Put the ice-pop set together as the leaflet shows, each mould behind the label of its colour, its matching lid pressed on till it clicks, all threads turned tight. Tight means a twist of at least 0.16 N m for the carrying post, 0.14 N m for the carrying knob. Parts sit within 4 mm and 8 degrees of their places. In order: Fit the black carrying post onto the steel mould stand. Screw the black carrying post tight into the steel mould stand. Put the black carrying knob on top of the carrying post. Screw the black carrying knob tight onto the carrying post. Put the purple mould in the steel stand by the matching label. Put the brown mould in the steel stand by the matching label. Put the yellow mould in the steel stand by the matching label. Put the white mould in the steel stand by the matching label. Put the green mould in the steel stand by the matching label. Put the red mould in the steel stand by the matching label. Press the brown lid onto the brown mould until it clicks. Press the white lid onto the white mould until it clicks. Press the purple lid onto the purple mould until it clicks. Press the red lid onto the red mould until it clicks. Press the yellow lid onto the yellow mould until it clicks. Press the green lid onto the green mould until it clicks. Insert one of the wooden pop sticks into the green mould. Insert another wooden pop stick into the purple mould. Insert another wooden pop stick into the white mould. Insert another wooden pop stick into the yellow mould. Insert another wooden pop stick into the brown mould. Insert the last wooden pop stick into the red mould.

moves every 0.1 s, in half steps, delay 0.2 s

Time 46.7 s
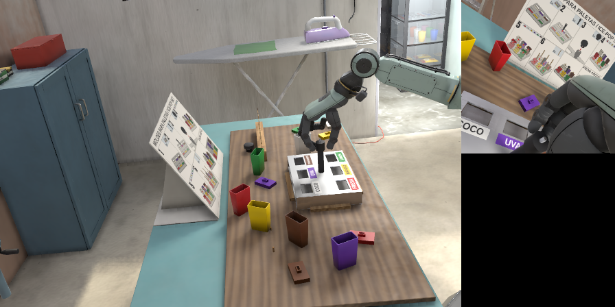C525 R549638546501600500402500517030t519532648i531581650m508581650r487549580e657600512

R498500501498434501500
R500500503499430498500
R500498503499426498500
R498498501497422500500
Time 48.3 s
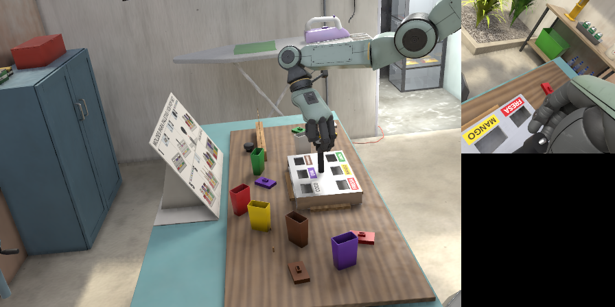C525 R549638546500600500529500404030t519532648i531581650m508581650r487549580e611565537

Rt500502500i500498500m500497500
Rt500506500i500494500m500496500
R500502500t500504500i500491500m500496500
Rt500503500i500496500m500496500
R500500500500504500500t500498500i500501500m500496500
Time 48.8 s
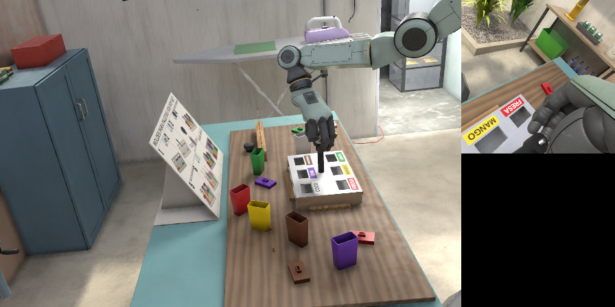C525 R549638546500600500529500404025t520534648i531578650m508578650r487549580e611565537

R500500500500514500500t500502499i499498499m500499499
R501502502501532502500t501511497i499493498m500497498r500500498
R501502502501554502500t502517496i499491498m500494497r500500496
R501500502498568501500i499491498
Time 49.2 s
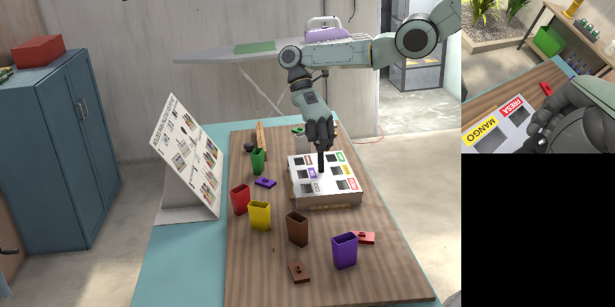C525 R549638546500600500524500403022t519534648i531575650m508575650r487549580e612566537

R502500499498576501500t503517495i498490497m500492497r500500496
R502500499500580500500t503518494i498489496m499491496r500500497
R502502499500582500500r500500497
R502500499501584502500r500501497
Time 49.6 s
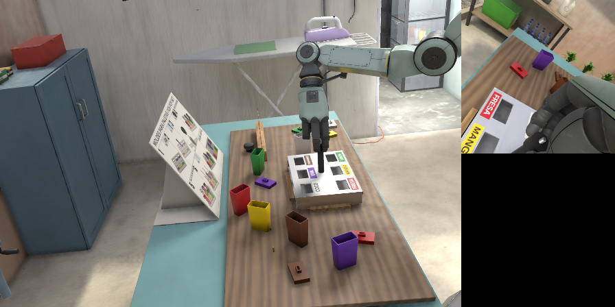C525 R549638546500600500477500403018t519538648i531574650m508575649r487549575e625580535

R502500499501584502500m500492497r500501497
R502500499500580503500
R502500499500576503500r500501497
R502500499501574502500
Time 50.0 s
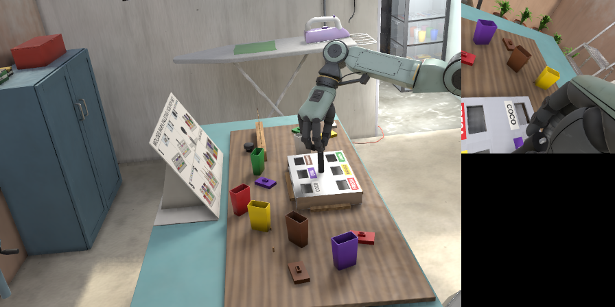C525 R549638546501600500424501435018t519538648i531574650m507575649r487550571e642592526

R502500499502570499500
R500500500500568500500r500501499
R500500500501566502500
R502500499503564500500
